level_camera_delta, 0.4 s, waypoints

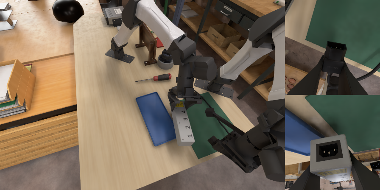R 150 494 268, -4 76 -64, 100 7 2, 50. L 271 491 119, -6 99 -11, 86 10 50, 29. Camera 553, -1 82 57, 100 1 0

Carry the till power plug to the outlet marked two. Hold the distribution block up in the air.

R431468444480535507490 L396465472492476517490
